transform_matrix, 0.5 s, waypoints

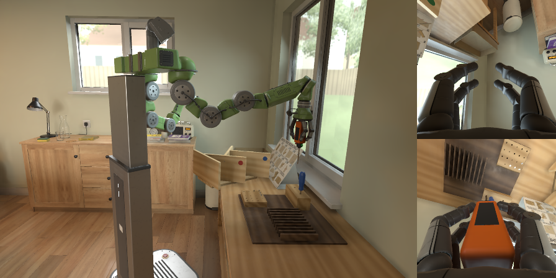R 559 -532 1132, 0 1 -100, 34 94 1, 35, tips 18 -25 145, 18 26 145, -18 26 146, -18 -25 146. L 627 348 1185, 75 16 -64, -21 98 0, 30, tips 18 23 147, 18 -23 146, -18 -23 146, -18 23 146. Base. Camera -534 -1158 1362, 61 76 -20, 78 -63 1
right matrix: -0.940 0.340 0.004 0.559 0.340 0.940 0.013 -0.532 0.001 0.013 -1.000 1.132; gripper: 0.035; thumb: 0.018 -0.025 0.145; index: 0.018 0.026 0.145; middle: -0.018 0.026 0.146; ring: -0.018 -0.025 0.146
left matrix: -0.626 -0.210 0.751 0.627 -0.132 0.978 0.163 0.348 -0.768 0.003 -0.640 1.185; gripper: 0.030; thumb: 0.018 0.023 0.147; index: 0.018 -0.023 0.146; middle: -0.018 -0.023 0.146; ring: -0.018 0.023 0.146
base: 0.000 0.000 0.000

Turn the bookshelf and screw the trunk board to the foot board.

right matrix: -0.940 0.340 0.004 0.559 0.340 0.940 0.012 -0.530 0.001 0.012 -1.000 1.134; gripper: 0.020; thumb: 0.018 0.011 0.127; index: 0.018 -0.025 0.113; middle: -0.018 -0.026 0.113; ring: -0.018 0.025 0.115
left matrix: -0.626 -0.209 0.751 0.627 -0.133 0.978 0.162 0.351 -0.769 0.001 -0.640 1.185; gripper: 0.031; thumb: 0.018 0.023 0.146; index: 0.018 -0.024 0.146
base: 0.013 0.143 -0.083
